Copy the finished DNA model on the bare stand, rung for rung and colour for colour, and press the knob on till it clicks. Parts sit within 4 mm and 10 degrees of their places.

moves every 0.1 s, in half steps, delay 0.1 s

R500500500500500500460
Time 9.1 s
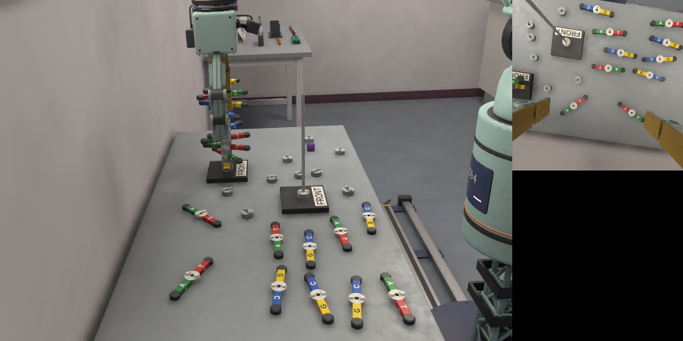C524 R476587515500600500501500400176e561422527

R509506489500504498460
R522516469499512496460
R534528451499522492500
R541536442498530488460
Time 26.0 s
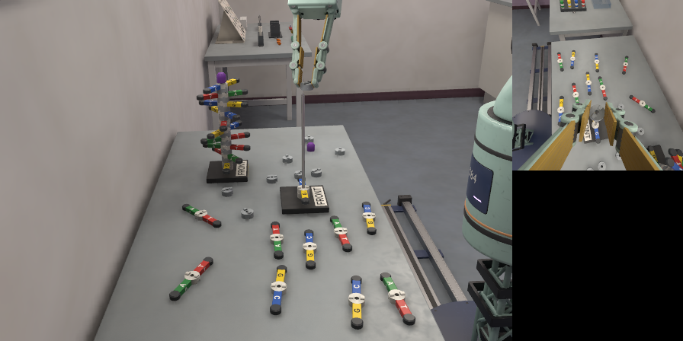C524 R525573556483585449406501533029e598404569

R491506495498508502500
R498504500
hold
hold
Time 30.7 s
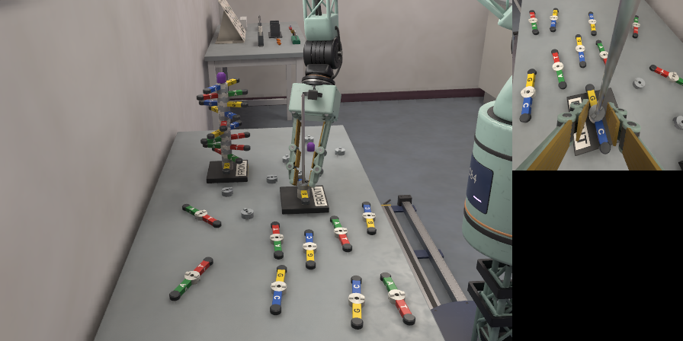C524 R523639555480584449407500537044e544451596

hold
R501496504
R503480520
R503460538
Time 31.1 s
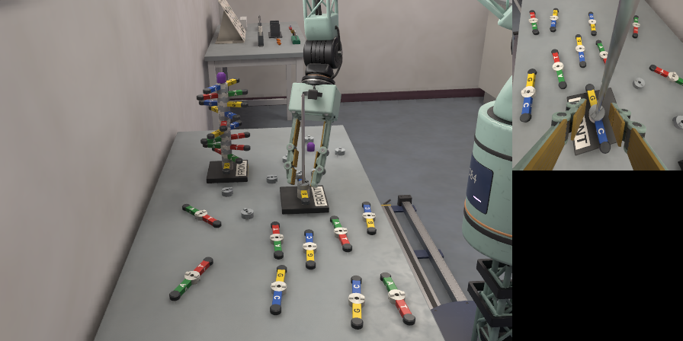C524 R523639556480584449407500537050e544450596

R497448553500496500500
R483450555500494500500
R467462543500494498500
R455472522500494498500
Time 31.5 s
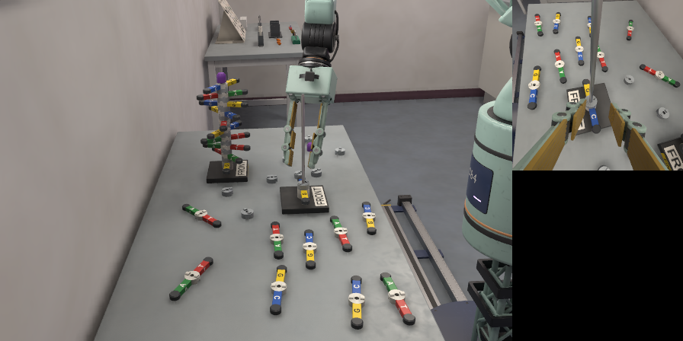C524 R521629566481584449406500535050e553442599

R439482494500494500500
R427488469
R422494444500498502500
R424498427
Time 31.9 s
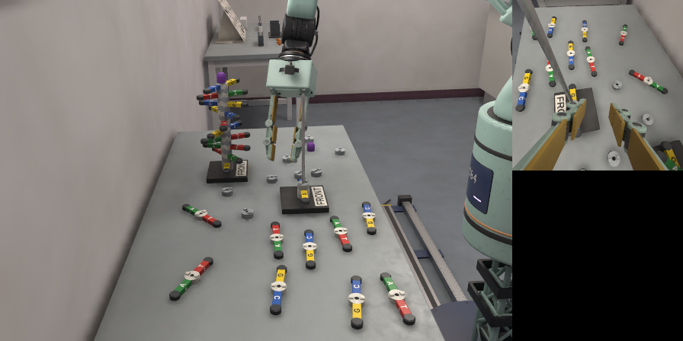C524 R508625564484584448405501532050e552441594

R426502417
R432504412
R437504407500504502500
R441504405
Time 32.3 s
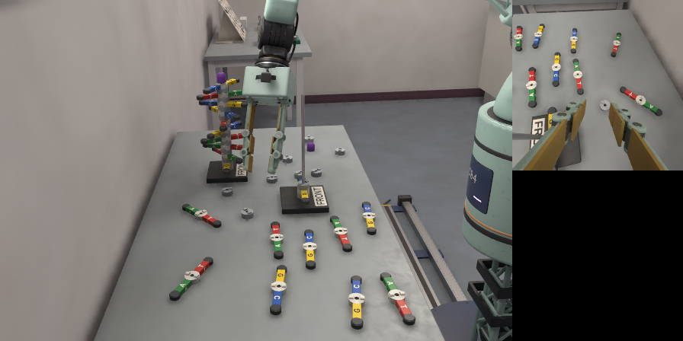C524 R494626547485584449405501531050e544443580

R443504403499506504500
R445506402
R446504400499506504500
R448506400498506502500
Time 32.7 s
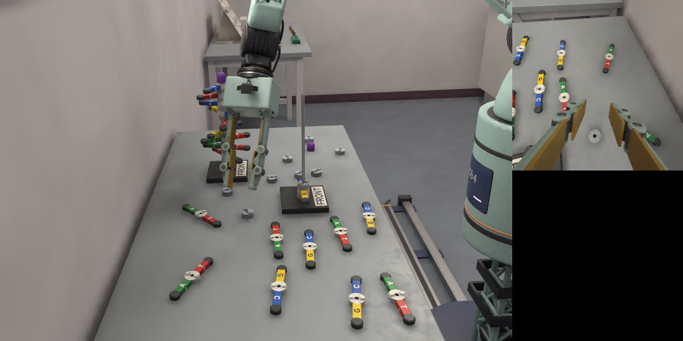C524 R482627527483585449406501533050e538445564

R452508399498506502500
R452508399499506504500
R454508397499508504500
R454510397498508502500
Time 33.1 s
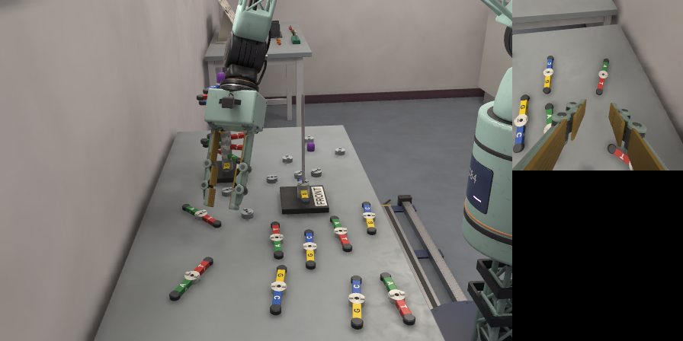C524 R472628506481585450407501537050e533447548

R454514397496508503500
R456516399496508503500
R459522407499508504500
R463528416499508504500
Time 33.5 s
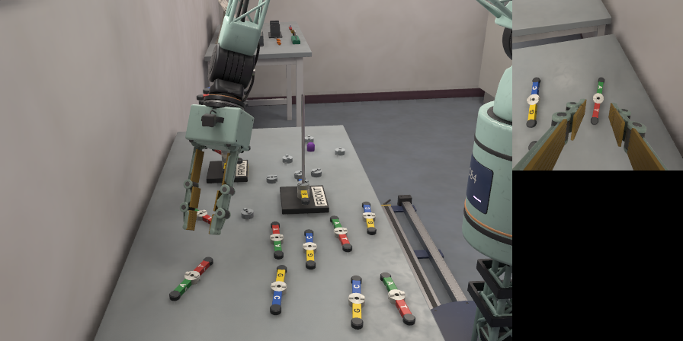C524 R463631485479584451409501541050e530452532

R474534441498508502500
R483536466498506502500
R494534485
R497532494
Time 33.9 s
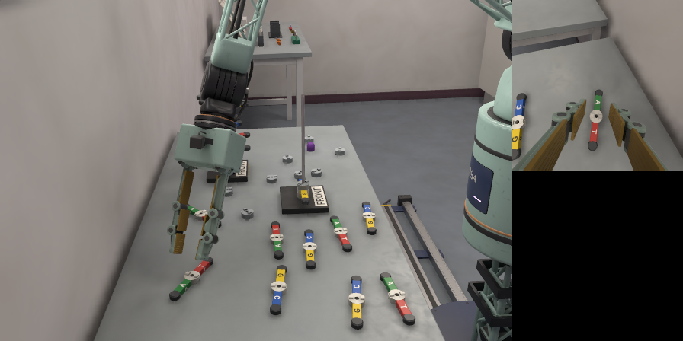C524 R458638474477584452411501545050e526458522

hold
hold
R500500500
hold
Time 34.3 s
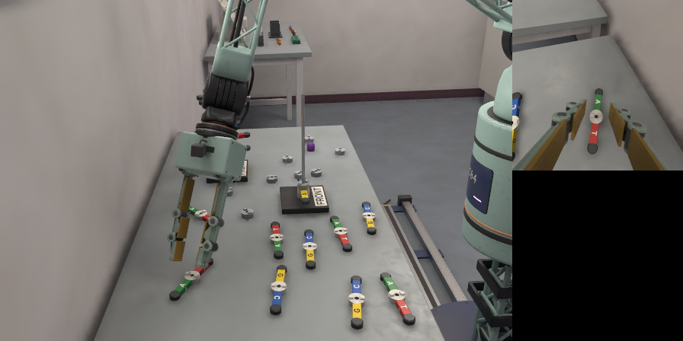C524 R458641474476584451411500545050e523461521

hold
R500504500
R500522502
R500542502
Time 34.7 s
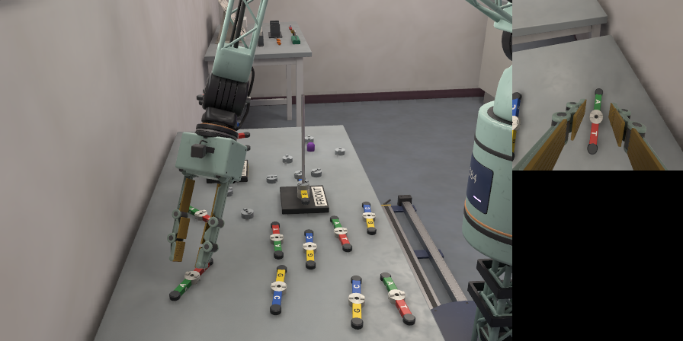C524 R458642474476584451411500545050e523461521

R500546502
R500534500
R500518500
hold
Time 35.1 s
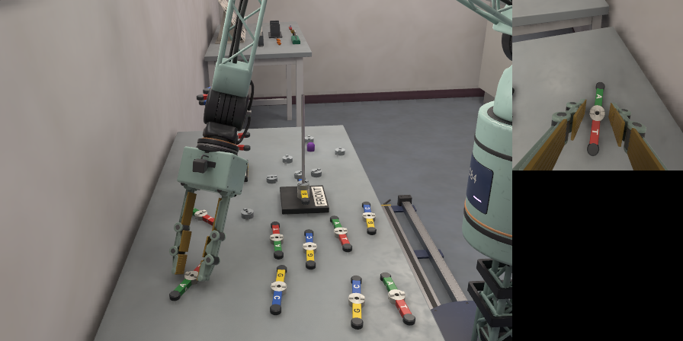C524 R458650474476584451411500545050e519468521

hold
hold
R500500500500500500470
hold
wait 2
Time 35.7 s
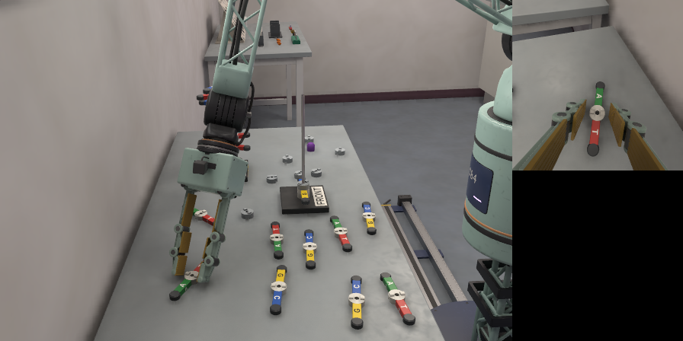C524 R458650474476584451411500545048e519469521

hold
hold
hold
hold
R503480506
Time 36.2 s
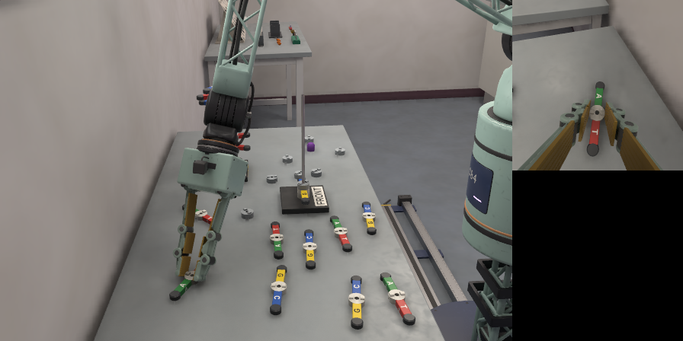C524 R458650474476584451411500545031e519469521

R510458513
R524430531500494500500
R540420545500490500500
R550414560500486498500
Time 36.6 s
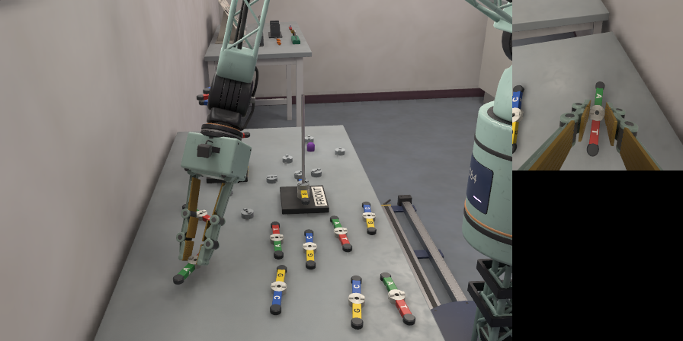C524 R461640478475584451410499543031e523462523

R555418565500484498500
R555422565499478496500
R555422565499476496500
R557422567499474496500
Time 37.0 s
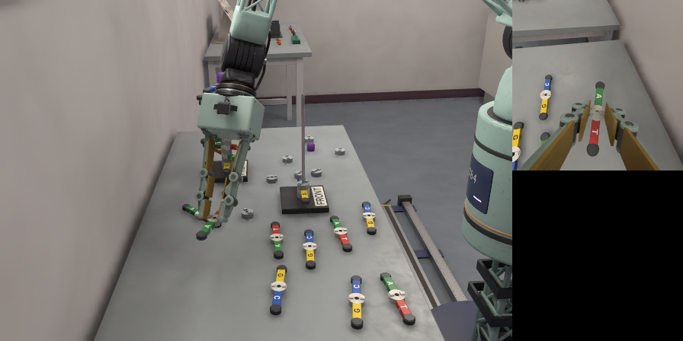C524 R472623491480583448406498533031e534446535

R557422567499470496500
R557422567501466496500
R558422569501464496500
R558424569501464496500
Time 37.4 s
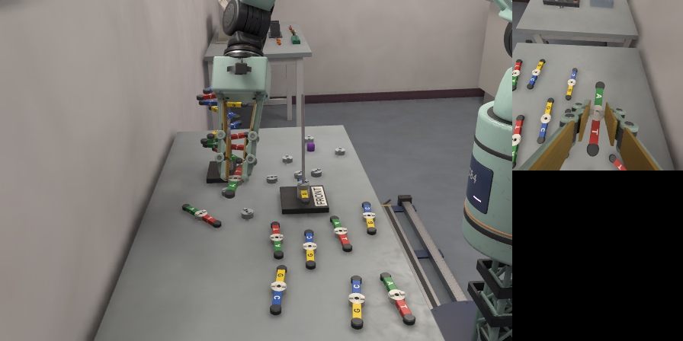C524 R483607505491584446401498513031e546434546

R558426571499462496500
R558430571499460496500
R561432577501458496500
R563436578501460496500
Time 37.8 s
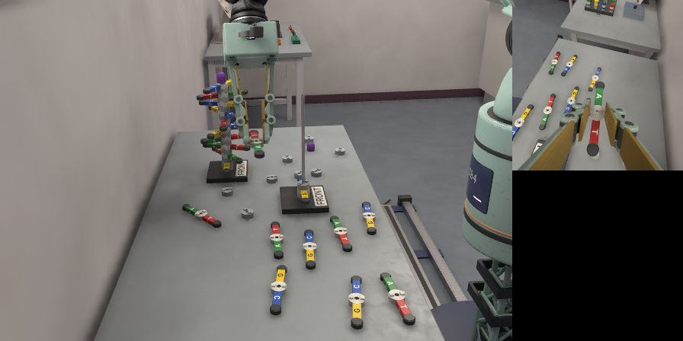C524 R495592519505584446401498488031e557425554

R563440580501460494500
R566446584501460494500
R566452586501462496500
R568458588501464496500
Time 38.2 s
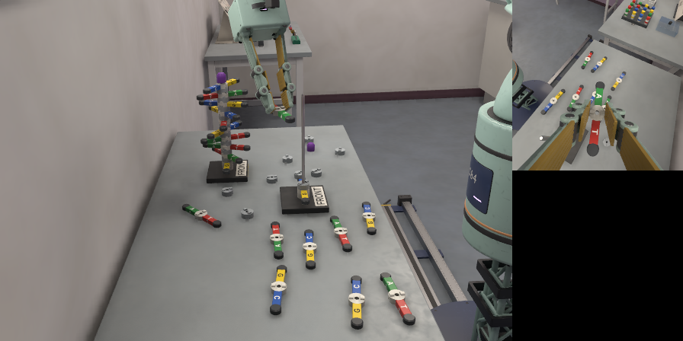C524 R508580536519584449407498462031e566420560

R566464586501466496500
R554480574501474496500
R542492555503480496500
R524502531503488496500
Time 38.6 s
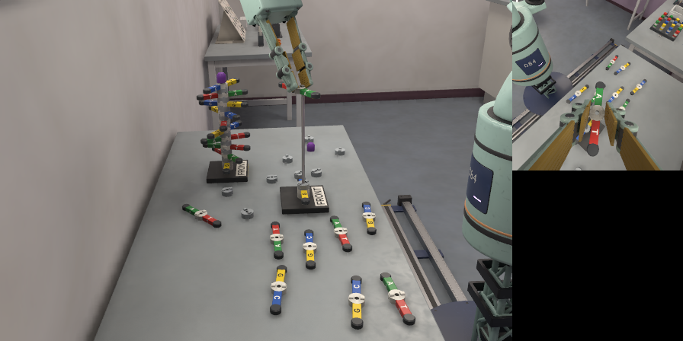C524 R520573552528584453416498445031e573416566

R510506513
hold
hold
hold
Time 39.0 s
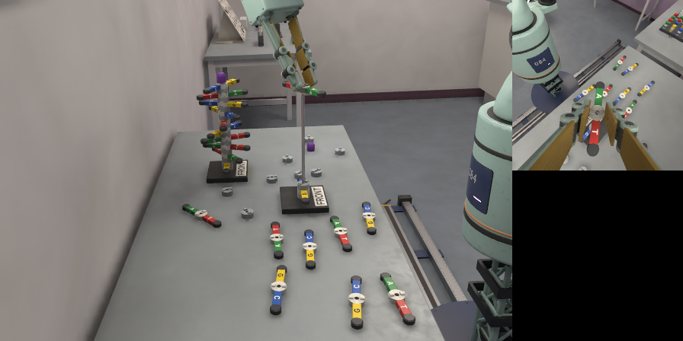C524 R522574555532584456419500442031e572417567

hold
R500504502
R500508502
R500512502
R500512500
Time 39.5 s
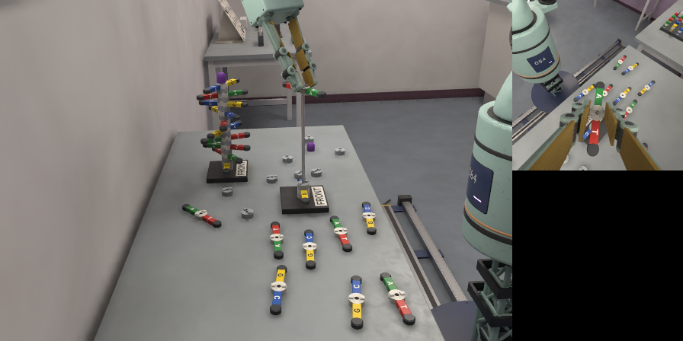C524 R522575555532584456419500442031e572417567

R500512500
R500512500
R500510500
R500506500
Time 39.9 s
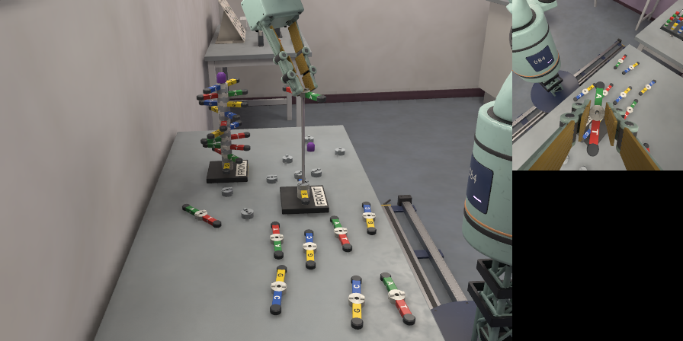C524 R522577555532584456419500442031e570418568

hold
hold
R500528500500498500500
R500558500
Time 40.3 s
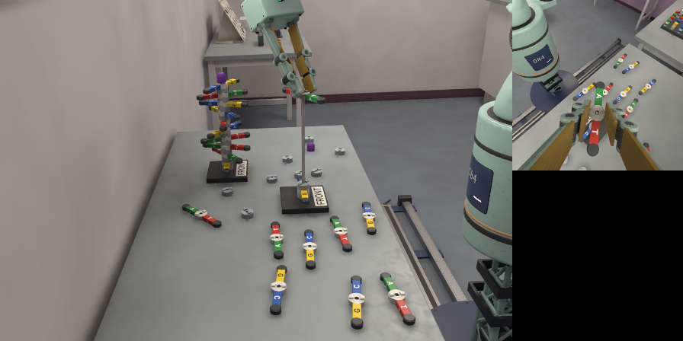C524 R522578555531584456419500442031e570419568

R500588500
R500600500
R500608500
R500610500
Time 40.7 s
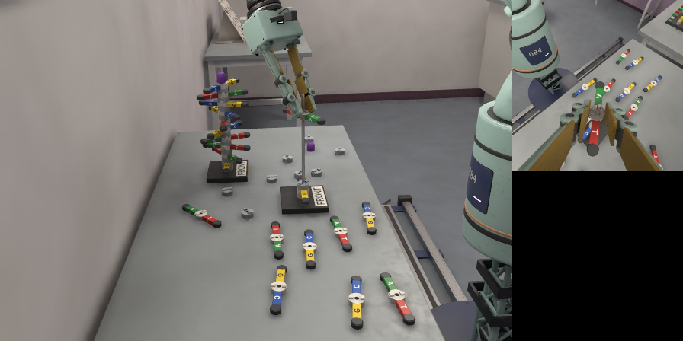C524 R522594555533583455419500441031e559427571

R500608500
R500606500
R500598500
R500588502
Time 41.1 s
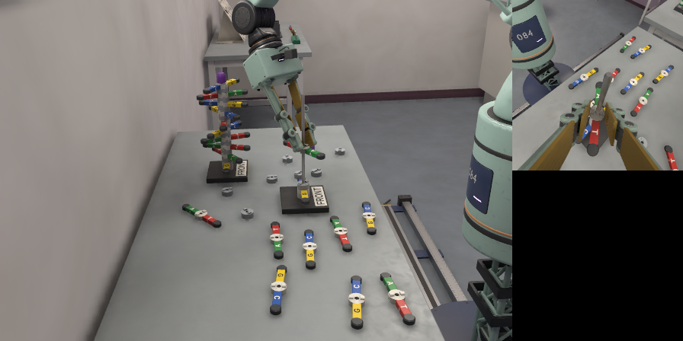C524 R522616555533583455419500441031e545440576

R500572502
R500558500
R500542500
R500528500
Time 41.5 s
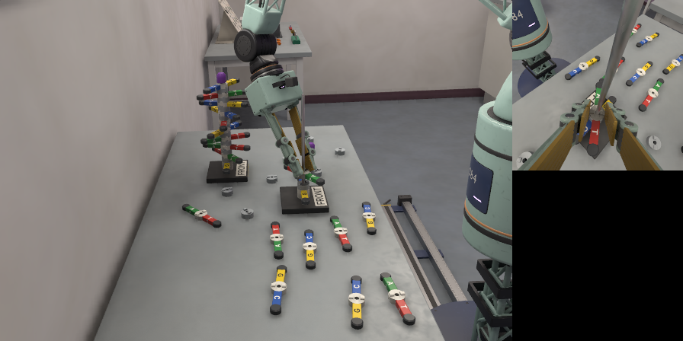C524 R522632555532583455419500441031e536452579

R500514500
hold
R500502500
hold
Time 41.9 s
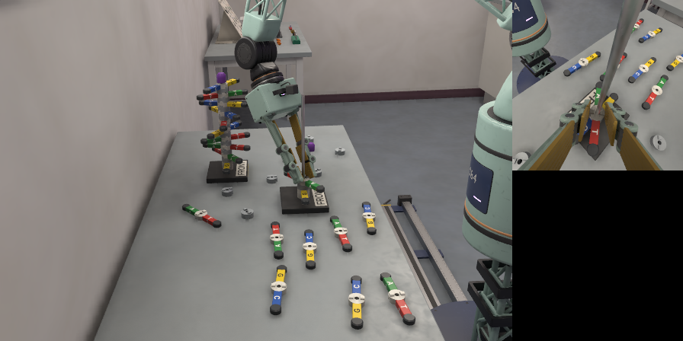C524 R522636555532584456419500441031e534454580

R500500500
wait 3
R500500500500500500519
hold
hold
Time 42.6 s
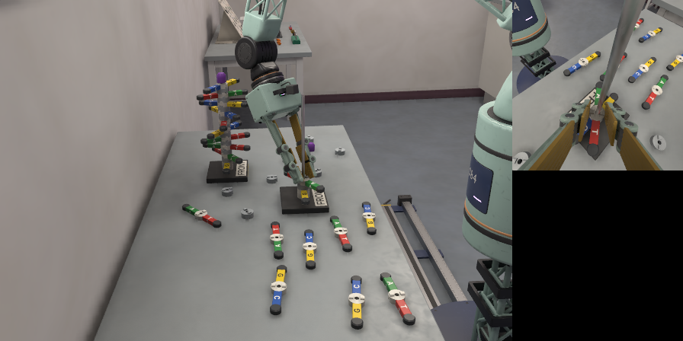C524 R522636555532584456419500441031e534454580

hold
hold
R492484513
R484464530
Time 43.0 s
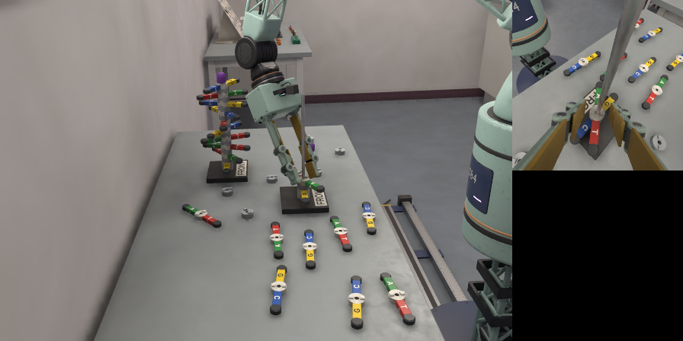C524 R522636555532584456419500441050e534454580

R479444553
R481436569
R489438586500498498500
R499448595
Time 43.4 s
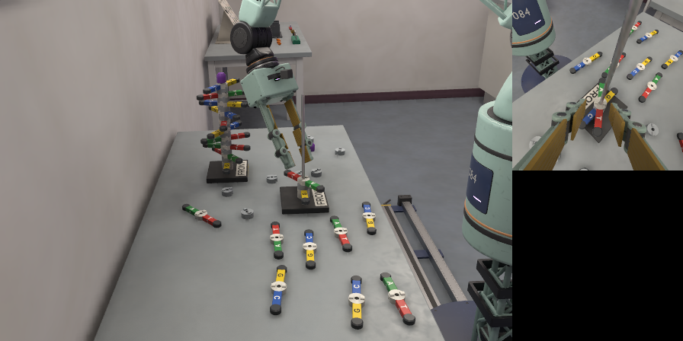C524 R518626564531584456419499441050e540448583

R508470604
R518488607
R518510609
R512528605
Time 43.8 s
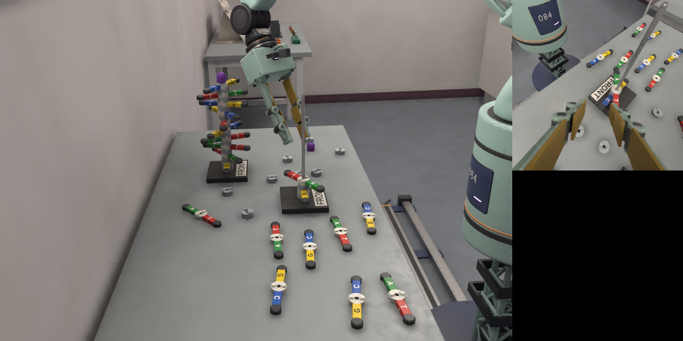C524 R520618585532584456419499441050e547446595

R502542603
R493552600502496500500
R486558595
R482562591504494499500
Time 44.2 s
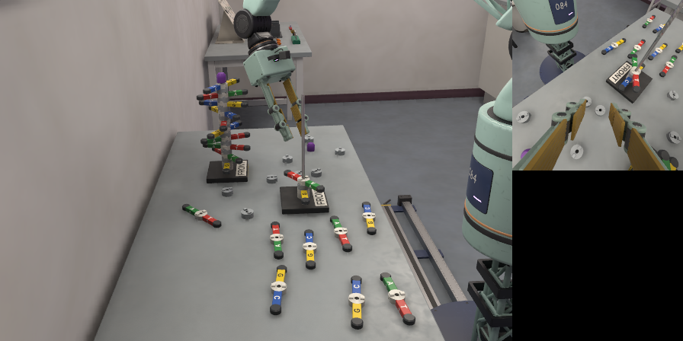C524 R520625606532583455419499441050e547456610

R480562579504494499500
R482556561504494501500
R489544538504496501500
R494528519
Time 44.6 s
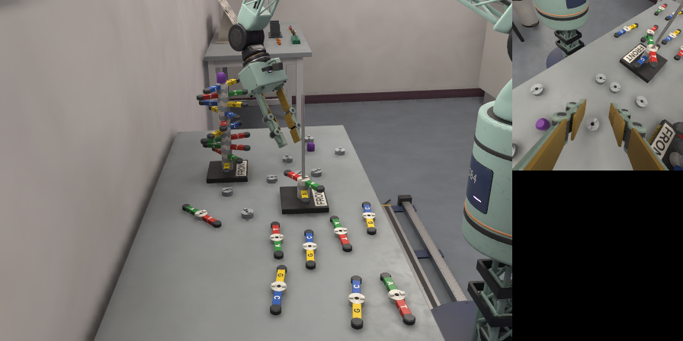C524 R517637622534583456421499438050e542470620

R497514506
hold
hold
hold
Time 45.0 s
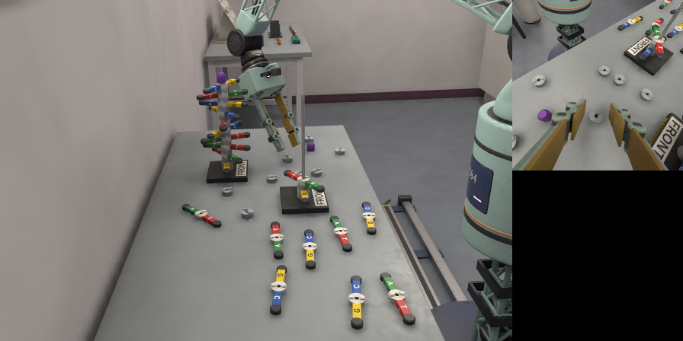C524 R516641625534583457422500437050e541473622

R500524500500502502500
R500544498500504500500
R502550498
R500536500
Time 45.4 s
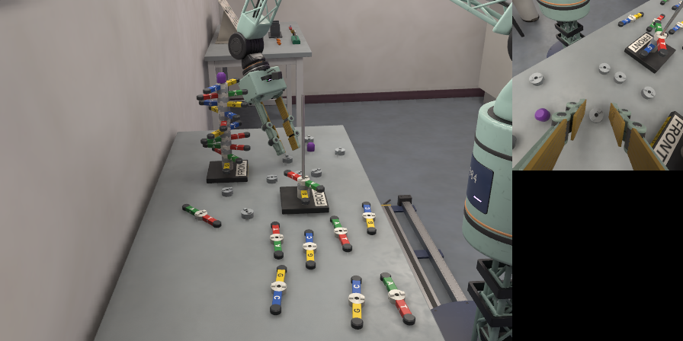C524 R516645624534584457421500438050e540476623

R500518500
hold
hold
hold
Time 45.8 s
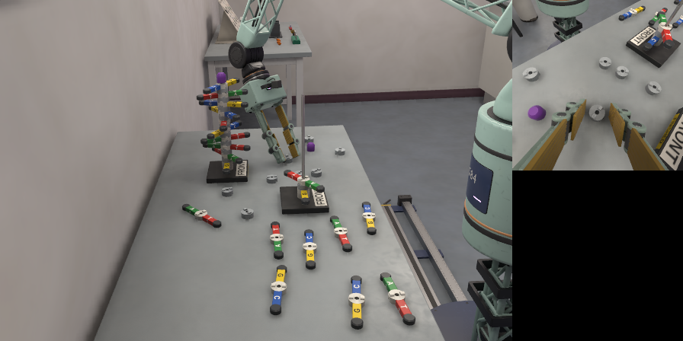C524 R516650624534583457421500439050e538480624

R500500500500500502470
hold
hold
hold
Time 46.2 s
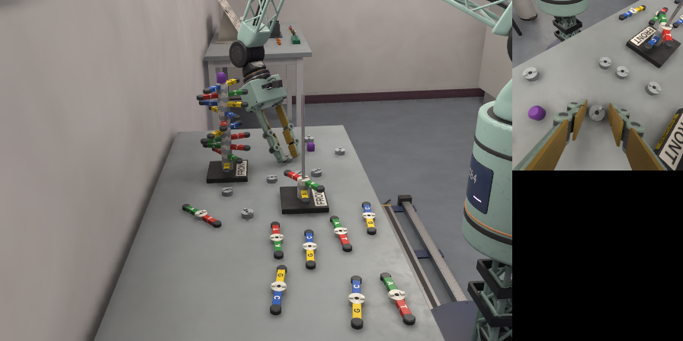C524 R516650624533584457421500439040e539479624

hold
hold
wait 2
R501482492
R501458480500502500500
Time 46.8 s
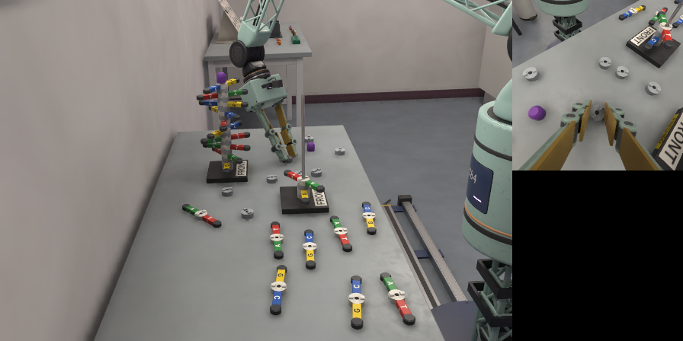C524 R516650624533584457421500439029e539479624

R503428461502504500500
R505412445500506498500
R507402434498506498500
R507402432498508498500
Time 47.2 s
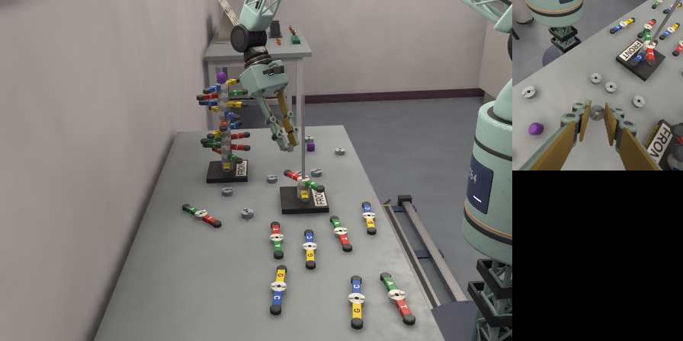C524 R517635615531585457419500441029e543467617

R505402433496510499500
R505404435496512497500
R505402435494512497500
R507400434496514497500
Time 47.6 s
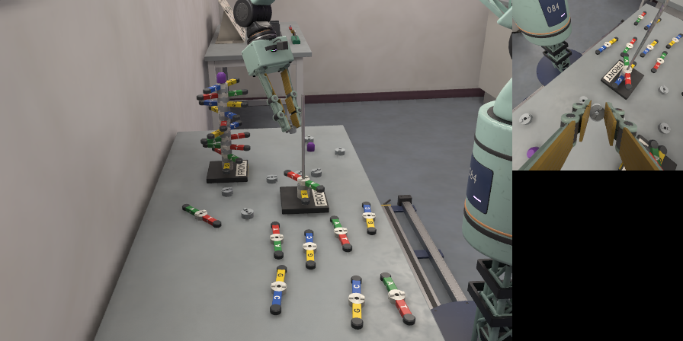C524 R518615602528585455415500447029e551448605

R508400436496516499500
R508402436496518499500
R507404434494520499500
R509404430494522499500
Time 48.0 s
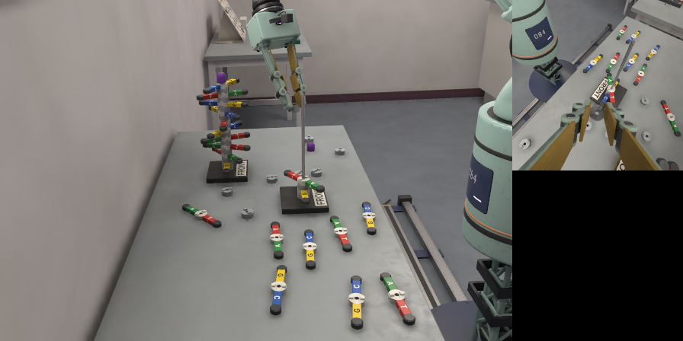C524 R519595588522585453409500458029e562432594

R510412422496522499500
R508424412496522499500
R507440400496518499500
R509454398496512499500
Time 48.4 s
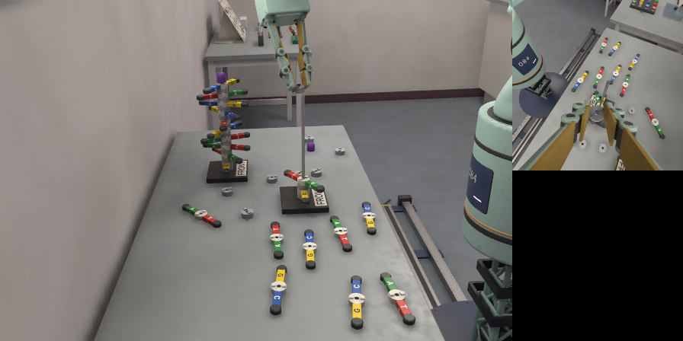C524 R521578572515585450404500472029e576418581

R509474414496508499500
R506490439
R502500467
R500504486
